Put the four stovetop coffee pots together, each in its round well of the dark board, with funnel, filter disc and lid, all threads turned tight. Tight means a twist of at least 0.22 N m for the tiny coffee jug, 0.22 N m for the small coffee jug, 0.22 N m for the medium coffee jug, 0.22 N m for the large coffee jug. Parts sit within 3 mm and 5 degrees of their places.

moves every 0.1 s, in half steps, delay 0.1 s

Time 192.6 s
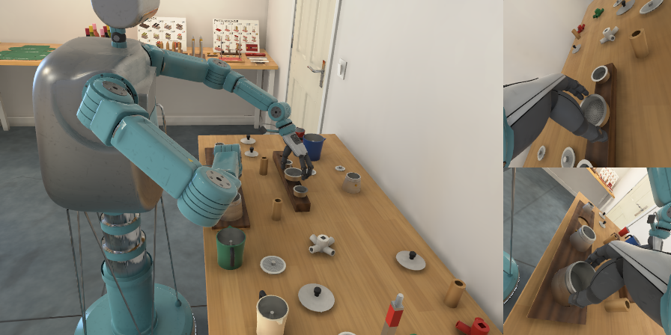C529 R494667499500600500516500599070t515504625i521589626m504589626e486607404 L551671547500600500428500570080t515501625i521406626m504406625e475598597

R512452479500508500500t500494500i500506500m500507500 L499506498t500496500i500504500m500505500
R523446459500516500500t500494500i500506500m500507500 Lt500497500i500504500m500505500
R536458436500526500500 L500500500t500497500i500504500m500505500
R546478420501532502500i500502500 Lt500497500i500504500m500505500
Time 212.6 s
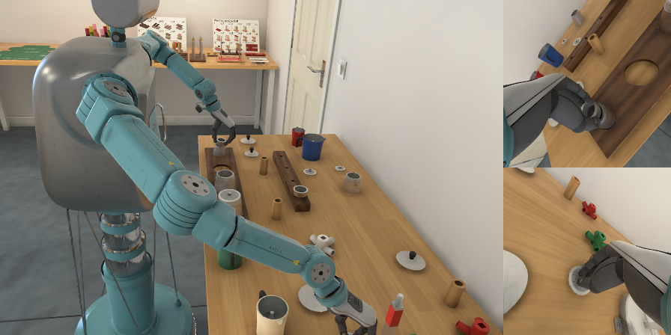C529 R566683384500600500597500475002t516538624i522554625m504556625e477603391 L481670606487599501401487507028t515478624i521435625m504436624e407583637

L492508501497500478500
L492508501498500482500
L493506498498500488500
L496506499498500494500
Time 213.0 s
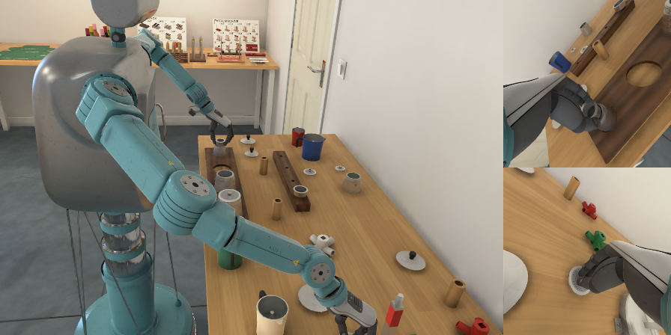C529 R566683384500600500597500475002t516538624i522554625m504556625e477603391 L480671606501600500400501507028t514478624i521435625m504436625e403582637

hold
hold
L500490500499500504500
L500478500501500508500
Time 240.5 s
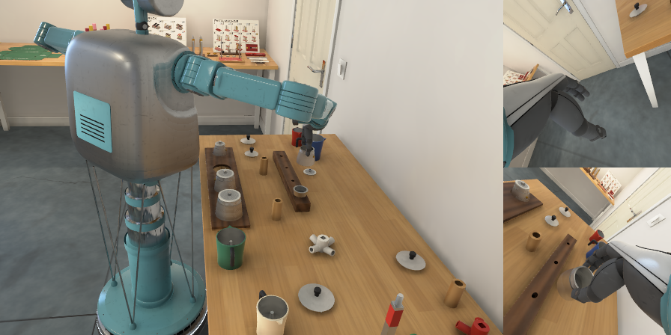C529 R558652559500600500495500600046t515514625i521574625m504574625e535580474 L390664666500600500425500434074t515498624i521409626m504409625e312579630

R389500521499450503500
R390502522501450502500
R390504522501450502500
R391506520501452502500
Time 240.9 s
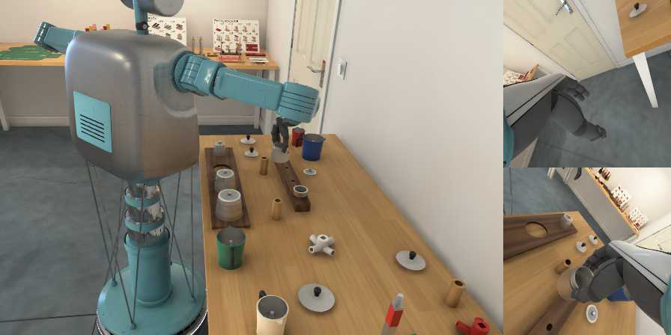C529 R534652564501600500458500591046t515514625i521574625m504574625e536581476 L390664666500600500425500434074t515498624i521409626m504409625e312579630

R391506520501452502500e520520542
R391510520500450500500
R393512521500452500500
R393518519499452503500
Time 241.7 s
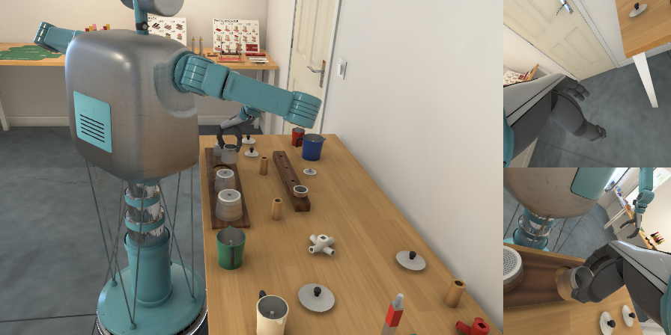C529 R486663572501600500408501538046t515514625i521574625m504574625e543597506 L390664666500600500425500434074t515498624i521409626m504409625e312579630

R474540504501488502500
R494522500
hold
hold
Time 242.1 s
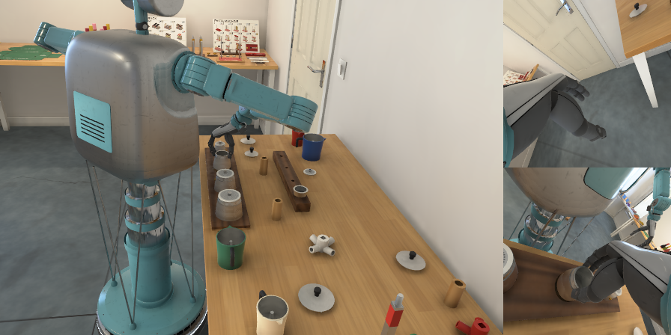C529 R483668573500600500406500533046t515514625i521574625m504574625e543601509 L390664666500600500425500434074t515498624i521409626m504409625e312579630

hold
R500500500
R500504500
R498508501
R498510501
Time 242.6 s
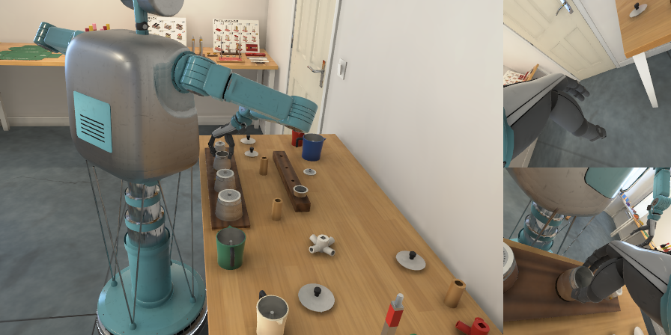C529 R483669573500600500406500533046t515514625i521574625m504574625e543601509 L390664666500600500425500434074t515498624i521409626m504409625e312579630

R500510500
R500510500
R500510500
R500510500
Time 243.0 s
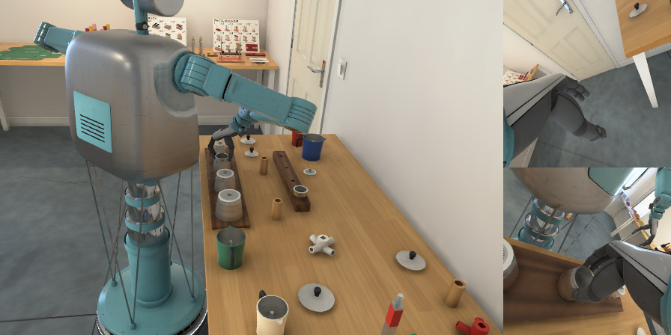C529 R483671573500600500406500533046t515514625i521574625m504574625e542603509 L390664666500600500425500434074t515498624i521409626m504409625e312579630

R500508500
R500504500
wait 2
R502502499t500506500i499496500m500498500
Rt499500500i500499500m500499500
Rt500499500i500501500m500501500
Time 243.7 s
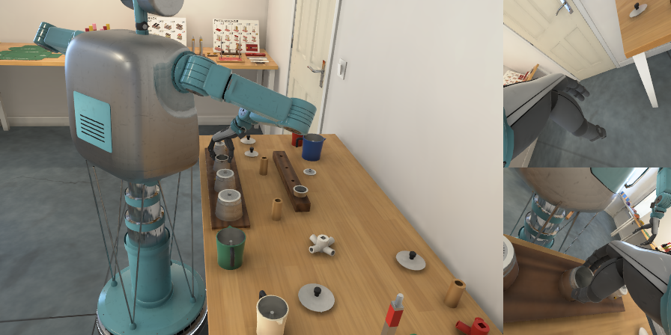C529 R483673573500600500406500533047t515513625i521575625m504575626e542603510 L390664666500600500425500434074t515498624i521409626m504409625e312579630

R500498500t500498500i500502500m500502500
R500482500t500498500i500502500m500503500
R505466503500502500500t500497500i500503500m500503500
R530456514500514500500t500493500i500510500m500510500
R556452524500526500500t500489500i500515500m500514500
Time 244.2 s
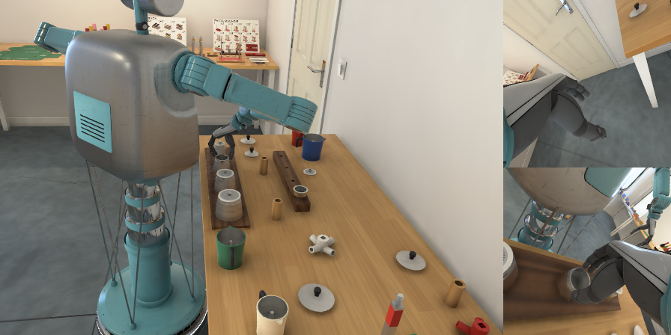C529 R485666574500600500407500537057t515509625i521580626m504580626e543600508 L390664666500600500425500434074t515498624i521409626m504409625e312579630

R578462534500534500500t500485500i500517500m500517500
R591478540500540500500t500484498i500514500m500517499
R597488541500544500500t500488498i500514498m500515499
R597492541500544500500e503482491
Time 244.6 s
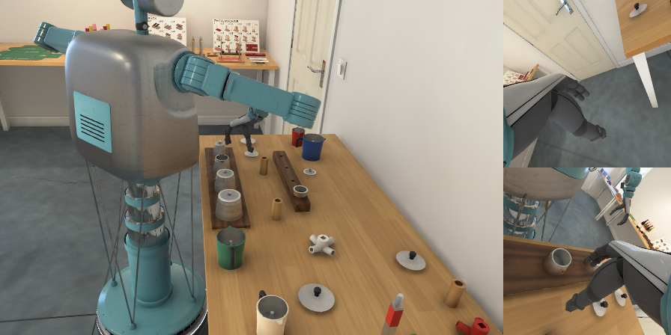C529 R504661582500600500422500563096t515491624i521600625m504602625e544596503 L390664666500600500425500434074t515498624i521409626m504409625e312579630

R597494542500544500500
R597496542499544498500i500502500
R597498541499542498500
R597498541502542499500
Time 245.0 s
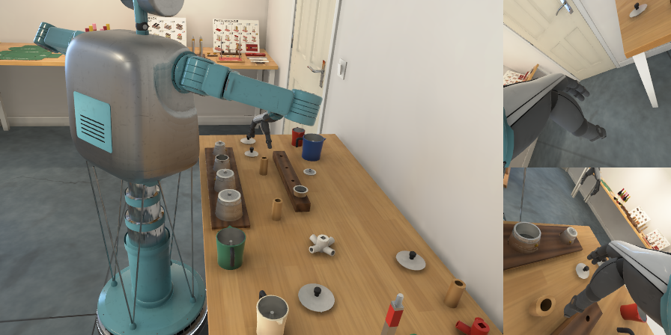C529 R525660591500600499446500584096t515488623i521606624m504606625e544594504 L390664666500600500425500434074t515498624i521409626m504409625e312580629

R596498543502544499500
R596500543499544498500
R597500541499544498500
R597500541501544497500e503498537
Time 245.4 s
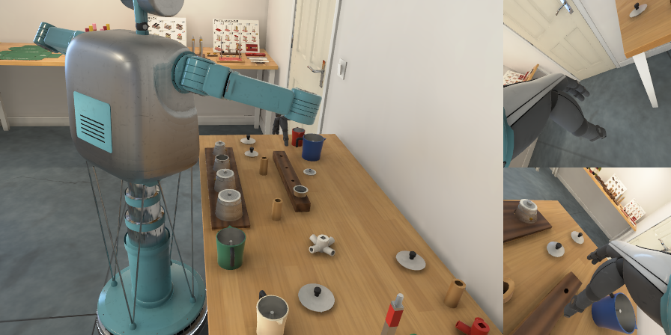C529 R544659599499600499473500596096t515488623i521606624m504606625e544594507 L390664666500600500425500434074t515498624i521409626m504409625e312580629

R596500543501542497500e501498544
R596500543499542498500e499500551
R595500541500542500500
R590500539501540497500
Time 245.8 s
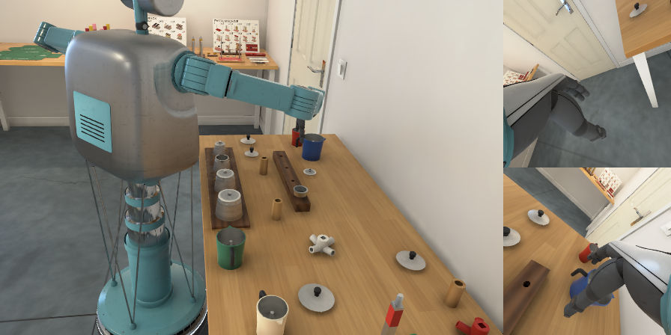C529 R565659608499600499505501600096t515488623i521606624m504606625e545595517 L390664666500600500425500434074t515498624i521409626m504409625e312579630

R568502529499530498500
R541502518499520498500
R520500510
hold
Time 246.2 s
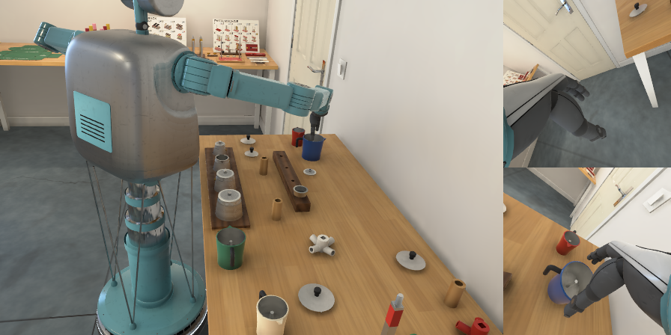C529 R577659614499600500525501597096t515488623i521606624m504606625e543596527 L390664666500600500425500434074t515498624i521409626m504409625e312579630

hold
hold
R498526501t500505501i500495501m500494500
R496546499502502499500
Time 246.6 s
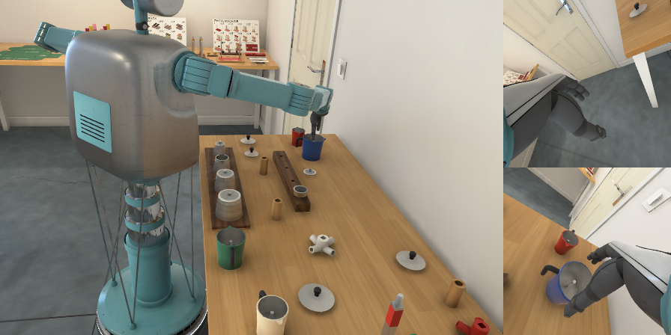C529 R578660614500600500525500597096t515488623i521606624m504606625e543596528 L390664666500600500425500434074t515498624i521409626m504409625e312579630

R497542499t500506501i500495501m500494500
R500522500t500507500i500494500m500494500
R500510500t500506500m500494500
Rt500501500i500501500m500494500
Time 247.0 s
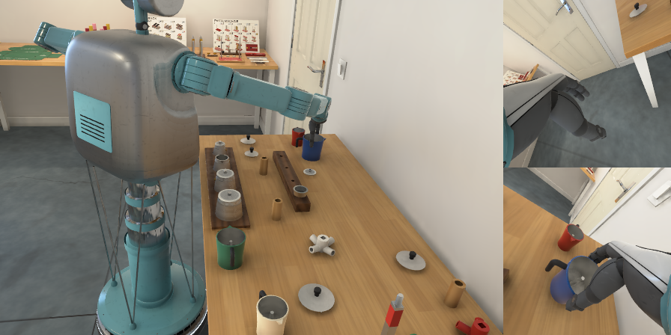C529 R577667614500600501526500597086t515496624i521597625m504597625e542599529 L390664666500600500425500434074t515498624i521409626m504409625e312579630

Rt500499500m500494500
R500500500t500506501i500496501m500499501
Rt500512501i500491500m500499500
Rt500516501i500490500m500498500
Rt500514501i500493501m500496500
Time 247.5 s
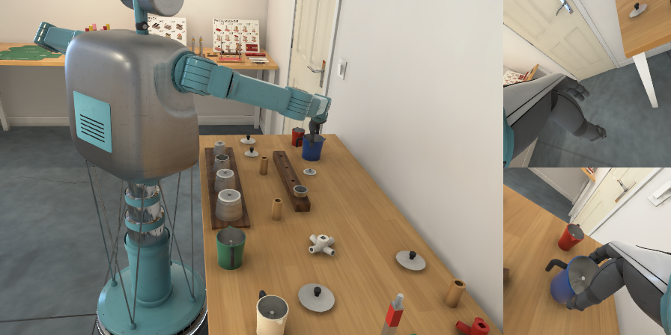C529 R577667614500600500525500597082t515499624i522596625m504596625e542600529 L390664666500600500425500434074t515498624i521409626m504409625e312579630

Rt500512501m500495500
Ri499493501
hold
R500496500
R498480501500498500500
R494462500500492500500
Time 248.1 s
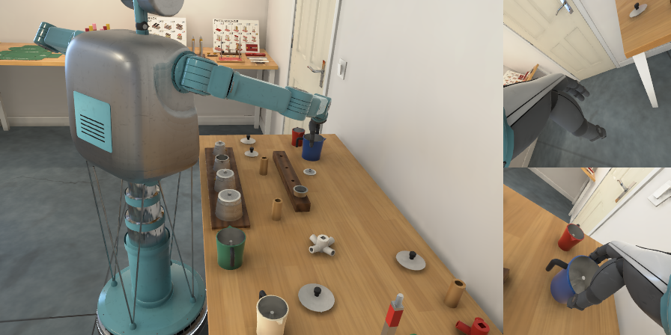C529 R577667614500600500525500597082t515499624i521596625m504596625e542600529 L391664666500600500425500434074t515498624i521409626m504409625e312579630

R474450498500472500500
R455446496500448500500
R442452497500434500500e505486496
R438462497500428500500e502490508
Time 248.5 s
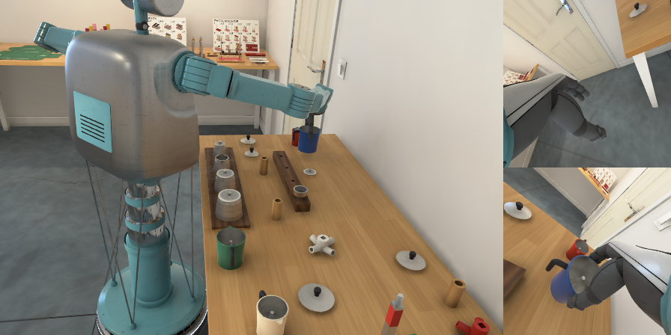C529 R569656614501600500492500600082t515499624i521596625m504596625e544596526 L390664666500600500425500434074t515498624i521409626m504409625e312580629

R436472495500426500500e499494517
R434474496501426502500
R433476494499424503500
R433480494498424501500
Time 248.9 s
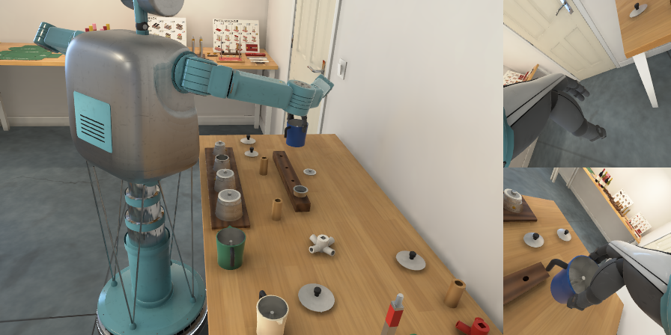C529 R557651612500600501446499584082t515499624i521596625m504596625e543595529 L391663666500600500425500434074t515498624i521409626m504409625e312580629

R434482496500424500500
R434484496498424501500
R434484496498424501500
R434484496498424501500e483488552
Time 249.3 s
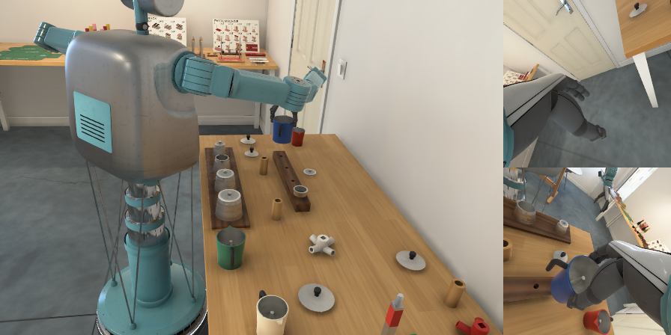C529 R542647611500600500409500542082t515499624i521596625m504596625e541595538 L390664666500600500425500434074t515498624i521409626m504409625e312580629

R433486494498424501500e482484548
R433486494498426501500
R434488496500426500500
R434488496500426500500
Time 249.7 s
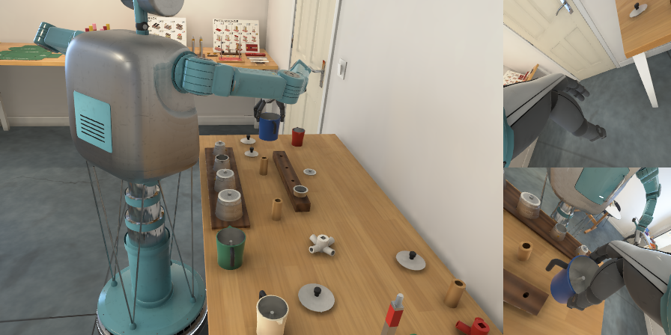C529 R526644610500600500402500479082t515499624i521596625m504596625e536592551 L390664666500600500425500434074t515498624i521409626m504409625e312580629

R434488496498424501500
R434486496498424501500e475474546
R434486496500426500500e478452543
R433488494500426500500e474442544
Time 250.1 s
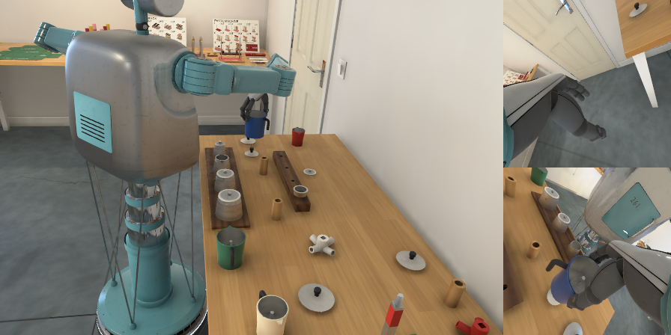C529 R514642609500600500425500434082t515499624i521596625m504596625e531590558 L390664666500600500425500434074t515498624i521409626m504409625e312580629

R433490494500426500500e468444546
R436488495498426501500e463454543
R436488495498426501500e462472539
R435490493500424500500e463482535
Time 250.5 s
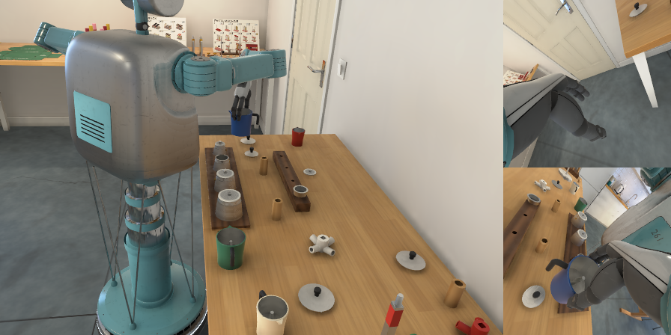C529 R499639608500600500472500404082t515499624i521596625m504596625e525579567 L390664666500600500425500434074t515498624i521409626m504409625e312580630

R435492493500426500500e460482534
R437492495500430500500e455468535
R451498497500446500500e462472527
R468502500500464500500e476486516
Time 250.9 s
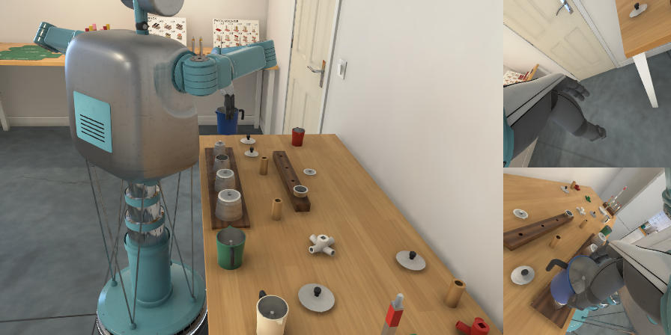C529 R485638606501600500529500404082t515499624i521596625m504596625e514572576 L390664666500600500425500434074t515498624i521409626m504409625e312579630

R485502499499484503500
R497500499501496502500
hold
hold
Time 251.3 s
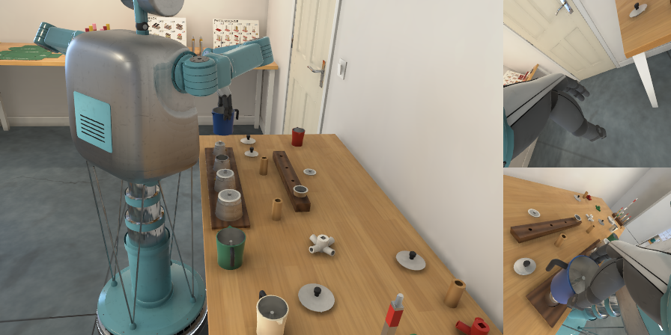C529 R483639606500600500536500407082t515499624i521596625m504596625e513572577 L391664666500600500425500434074t515498624i521409626m504409625e312580629

hold
B499500495
R500498500 B498499487
B497498477
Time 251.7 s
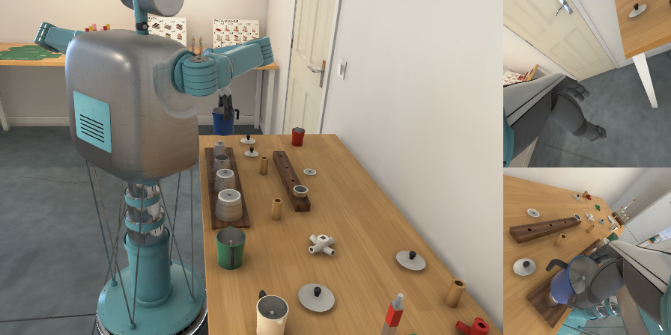C529 R484638605500600500534500406082t515499624i521596625m504596625e513572575 L393664666500600500424500436074t515498624i521409626m504409625e314580631

B496498468
B495498460
B494497453
B493497446
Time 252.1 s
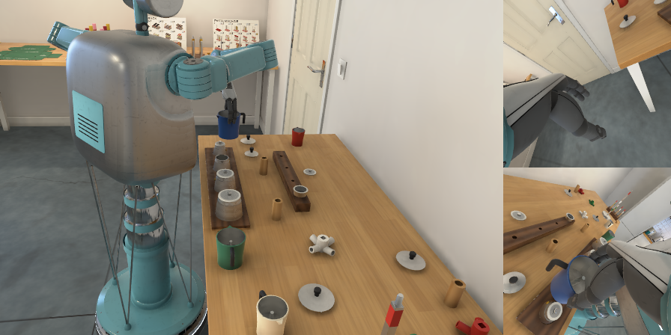C529 R491638593500600500523500403082t515499624i521596625m504596625e517572560 L408664665500600500416500445074t515498624i521409626m504409625e325580640

B493497439
B492496433
B491496429
B490496426
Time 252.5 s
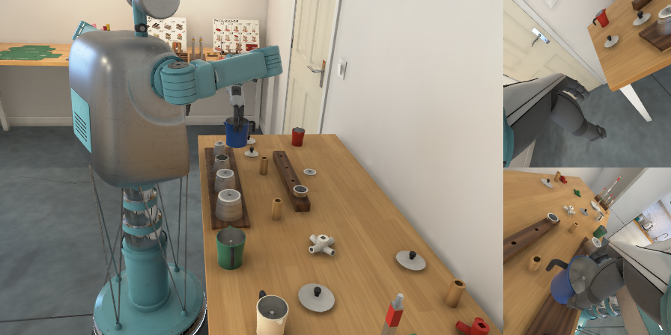C529 R498638576500600500505500400082t515499624i521596625m504596625e518572542 L429664661500600500408500461074t515498624i521409626m504409625e341580649

B490496423
B490496422
B490496421
B491496422
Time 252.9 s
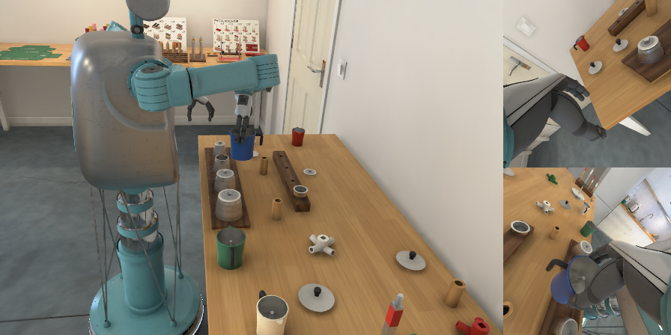C529 R504638546500600500478500402082t515499624i521596625m504596625e512572505 L460664647499600500401499487074t515498624i521409626m504409625e375580661

B491496424
Rt499511501i499492501m501495500 B491496428
R500498500498500501500 B491496431
B492497436
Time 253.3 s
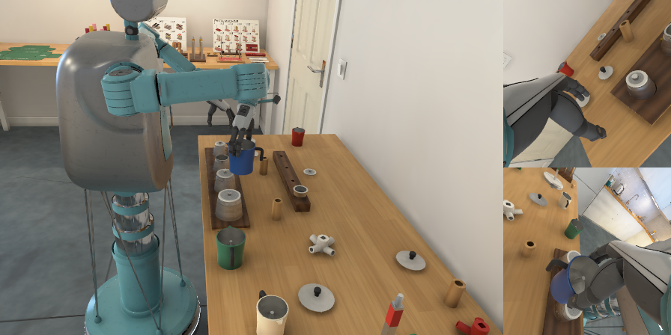C529 R502638521500600500456500410082t515499624i521596625m504595625e501572479 L482664630499600500401499510074t515498624i521409626m504409625e402580662

B493497442
B494497449
B494497457
B495498465
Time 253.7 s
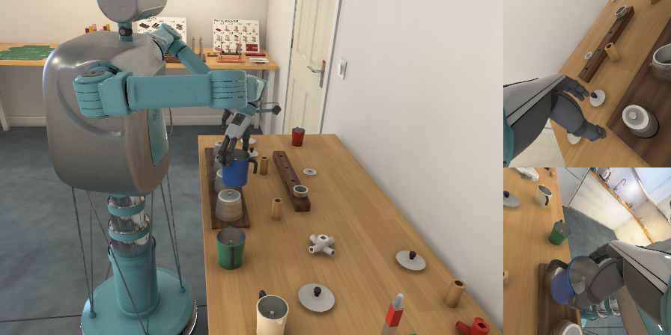C529 R498638506499600500443499418082t514499624i521596625m504595625e492572466 L495664616499600500403499525074t515498624i521409626m504409625e418580660

R499498503 B497499473
B498499481
B499499491
hold
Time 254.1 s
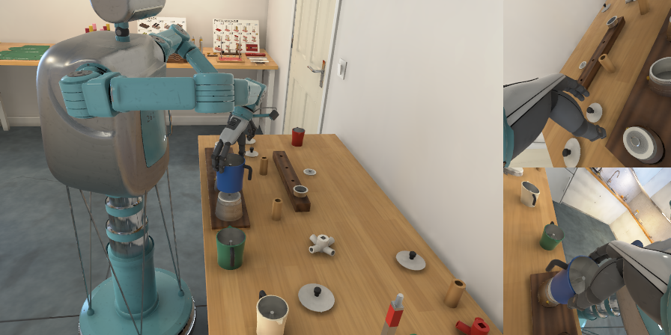C529 R494638498499600500437499422082t514499624i521595625m504595625e484572458 L500664608500600500405500532074t515498624i521409626m504409625e429580657

hold
hold
Rt501512501
hold
hold
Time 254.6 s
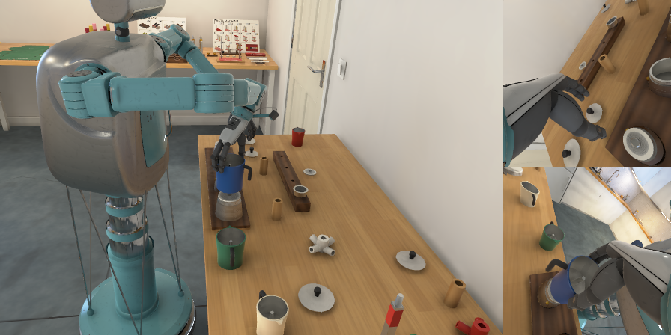C529 R494638498499600500437499422082t515499624i521595625m504595625e484572458 L500664608500600500405500532074t515498624i521409626m504409625e429580657

R500502500
R496526495505500496500
R492546488510500491500
R488536483515500487500
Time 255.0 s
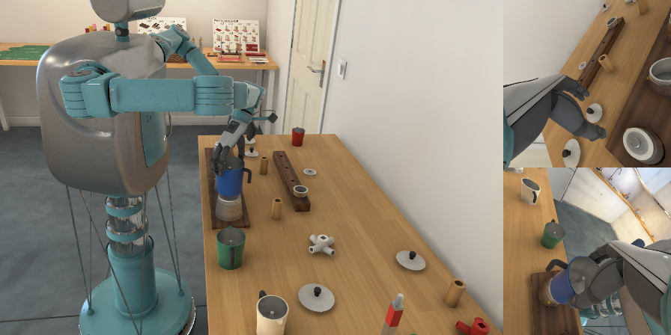C529 R494642498501600502437502422082t515499624i521595625m504595625e484573457 L500664608500600500405500532074t515498624i521409626m504409625e429580657

R487514485517500486500
R491506490512500492500
R497506497
R501504504
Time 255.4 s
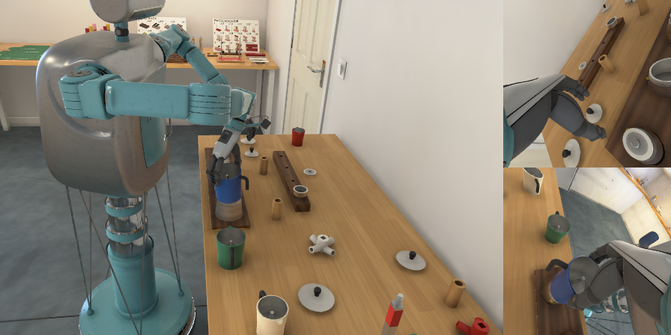C529 R492646495509599512438515423082t515499624i521596625m504595625e483575448 L500664608500600500405500532074t515498624i521409626m504409625e429580657

R504502507
R510504512492500507500
R513506515485500513500
R511504513485500513500
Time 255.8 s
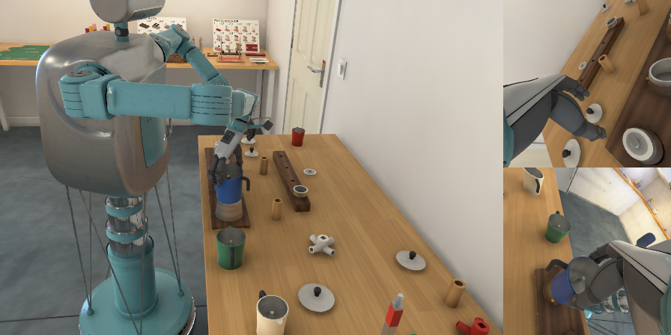C529 R493647497505600507438509422082t515499624i521596625m504595625e484576450 L500663608500600500405500532074t515498624i521409626m504409625e429580657

R507502508488500508500
R501504504
R500506500498500501500
hold
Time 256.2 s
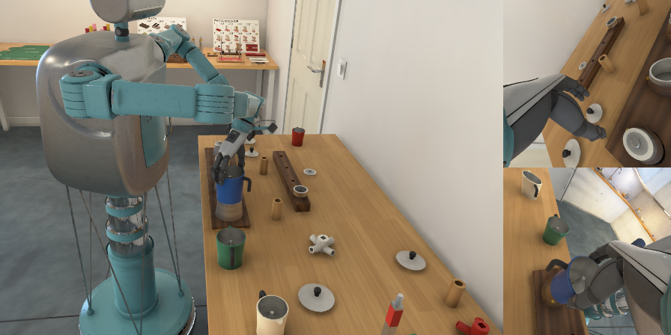C529 R495649498500600500437500422082t515498624i521595625m504595625e485579458 L500664608500600500405500532074t515498624i521409626m504409625e429580657

hold
R498504501500510500500t501515501i500490501m500495500e500498500
R497504499500522500500t502524500i499485501m500492500e501502497
R498506501500536500500t502529500i499481501m500490500
